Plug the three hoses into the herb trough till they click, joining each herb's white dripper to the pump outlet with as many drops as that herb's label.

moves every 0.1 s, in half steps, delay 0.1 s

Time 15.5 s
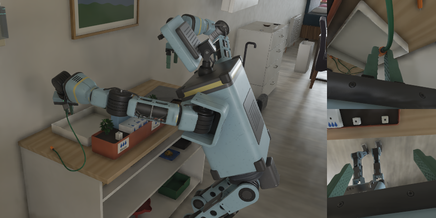C524 R519634705501600500535500594110e584592743 L397678629502592538400500507012e462635571

L543478497471544506500
L545480495472544508500
L547484495474544508500
L546488493474542510500e508464487
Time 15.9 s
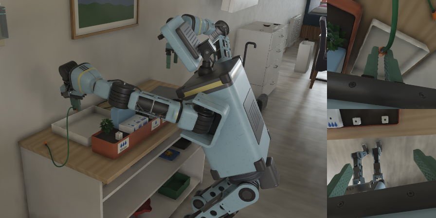C524 R519634705501600500535500594110e584592743 L406673629506598517408499539012e464629574

L547490495476542512500
L550490493477542515500
L550494493479544517500
L550494493479544519500
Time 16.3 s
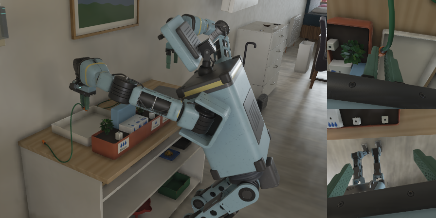C524 R519634705501600500535500594110e584592743 L417672627497600498426499567012e466621568

L548494493481542519500
L548494493483544520500
L548496491484544522500
L548496491486544522500
